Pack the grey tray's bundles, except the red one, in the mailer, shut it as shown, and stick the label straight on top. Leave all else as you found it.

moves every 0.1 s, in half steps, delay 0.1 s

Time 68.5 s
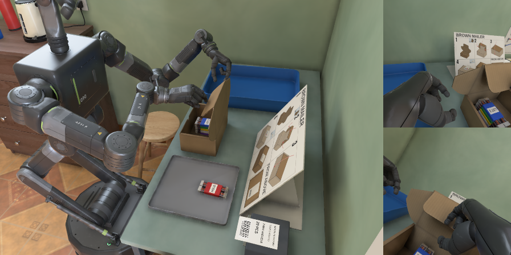C540 R506671489564575515577436492014t515525624i515566625m507543574r490541566l479539559e444654405 L530670534485570430405509529016t515475624i515432625m506456574r490460566l479461560e454687567

R529542499505486527500i500502500e499490489 L536502443
R525540501503490519500e499498498 L496512435
R520540503501492511500i500502500e498508505 L475512448
R518544504e498518510 L482506473
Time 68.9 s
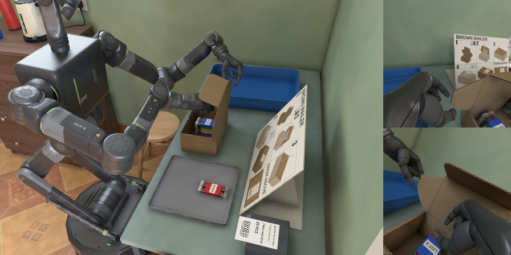C540 R512681489546586523588453499014t515526624i515567625m507543574r490541566l479539559e443653402 L538671524485570430405509529015t515475624i515432625m506456574r490460566l479461560e459685561

R514540502e498520510 L495498494
R507534501e497518508
R500522500
hold
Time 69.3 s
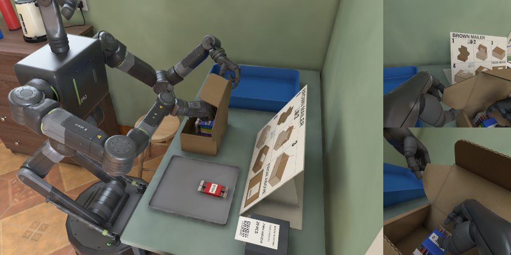C540 R515690490544586524589455500014t515527624i515568625m507543574r490541566l479539559e443656404 L536672521485570430405509529015t515475624i515432625m506456574r490460566l479461560e458687560

Rt500496501
Rt499495501
Rt499494501
Rt499493501
Rt499492502
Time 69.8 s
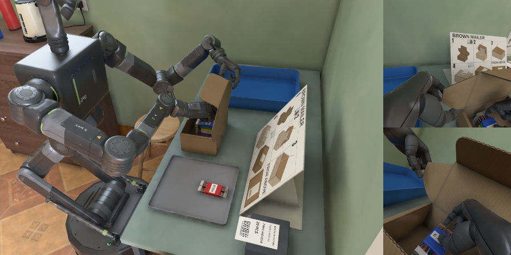C540 R515691490544586524589454500011t516529623i515568625m507543574r490541566l479539559e443657404 L536672520485570430405509529015t515475624i515432625m506456574r490460566l479461560e458687560

Rt499491502 L498500496
Rt499491502
Rt499490502
Rt498489502
hold
Rt498489501 L496498500
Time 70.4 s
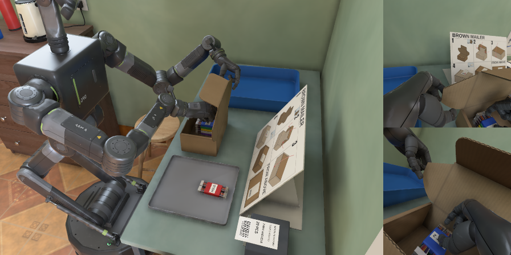C540 R515691490544586524589454500012t516528624i515568625m507543574r490541566l479539559e443657404 L536672520485570430405509529015t515475624i515432625m506456574r490460566l479461560e458687560

R497508499t498488501 L477498503500496500500
R499512498 L458498506500492500500
Rt498487501 L450498503500492500500
Rt498487502 L449500497500494500500
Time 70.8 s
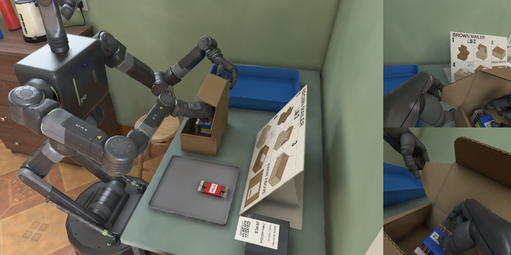C540 R515691490544586524589454500013t515528624i515568625m507543574r490541566l479539559e443657404 L532672521488570430404509526016t515475624i515431626m506456574r490460566l479461560e454690560

Rt498486502 L452500489500494500500e466526491
L452500482
Rt498485502 L457500473498498501500i500504499
L462500466498500501500
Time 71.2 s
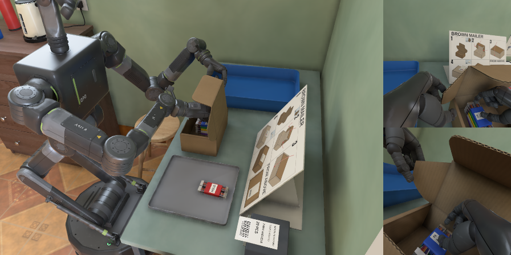C540 R516690490544586524589454500013t515527624i515568625m507543574r490541566l479539559e443657404 L521672520491570430403509521017t515475624i515429626m506456574r490460566l479461560e446695559

Rt498485502 L470500459501504502500i501504499
Rt498484502 L480500456503508501500
L486500455500510500500i501504500
R496512497 L492498459500510500500
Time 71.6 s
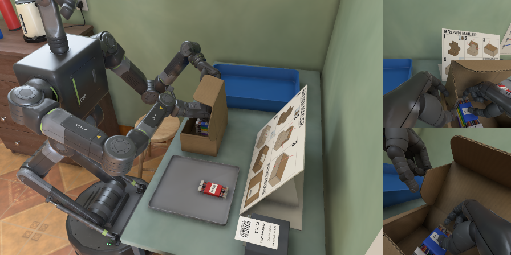C540 R516690490544586524589454500013t515527624i515568625m507543574r490541566l479539559e443657404 L515673512490570430403509523016t515475624i515431625m506456574r490460566l479461560e443698557

Rt498483501 L497498472
L500498491
Rt497482501 L502496526499494498500
L509496556499488498500i500499500
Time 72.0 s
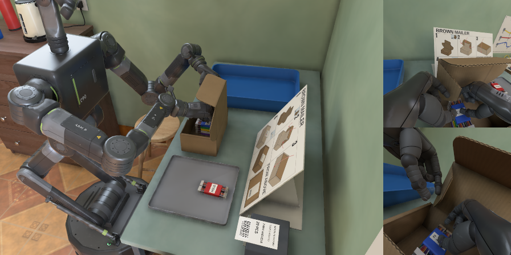C540 R515690490545586524589454500013t516527624i515568625m507543574r490541566l479539559e443657404 L514673506486570430404508527014t515475624i515435625m506457574r490460566l479461560e444698554

L520496566497490495500i500498500e495498521
R496508497t497482502 L525496561497496490500i500497500
R491484496501500502500 L500496556498500492500
R485460492t497482501 L467498550502502495500
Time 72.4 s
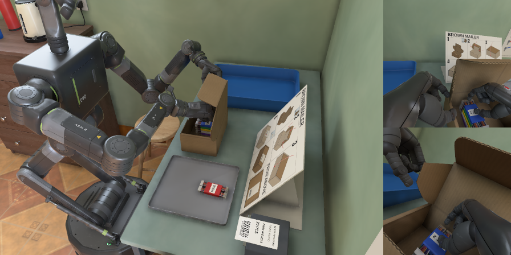C540 R515690490544586524589454500014t515526624i515568625m507543574r490541566l479539559e443657404 L518672519494570428403513521015t515475625i516433625m506456574r490460566l479461560e443698559

R468446478505502502500t498487500e495474469 L450502526510508488500i499499500
R453444457510502506500t501506499 L451504496515516481500
R446460429519502511500t502514499 L459508469519518477500
R447480410526502516500t502515499e439498403 L471510452520514474500
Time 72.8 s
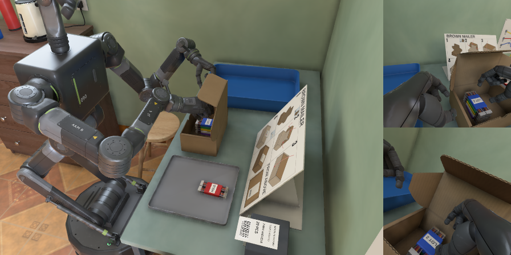C540 R509681486542586528590457498030t513510625i515568625m507543574r490541566l479539559e441652397 L510673525496574433406520528016t515475624i515432625m506456574r490460566l479461560e436699564

R446488400527504518500e425494397 L480512439519510472500
R450486402527504518500e418490405 L488510432519508472500
R460486401529504517500e412484412 L499514420520508469500
R477484404528506515500e414480425 L513516412518506470500
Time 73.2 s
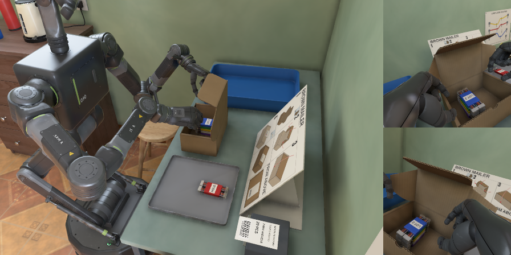C540 R498677466533584543594469488016t515524624i515568625m507543574r490541566l479539559e425651376 L506677513507583445414533540016t515475624i515432625m506456574r490460566l479461560e432702561

R491480403527508513500e419474438 L528522409516506474500
R498480404525508514500 L537528414511504478500
R503478411524508512500 L533540438506502486500
R512476419522508511500 L523548466e492504506
